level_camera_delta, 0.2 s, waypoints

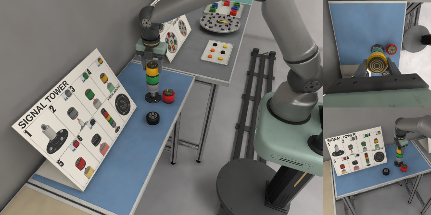R -30 569 811, 3 100 9, 96 0 -28, 54. Camera 736, 1 70 71, 100 -1 0

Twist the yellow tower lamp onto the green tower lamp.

R500497500500501500525
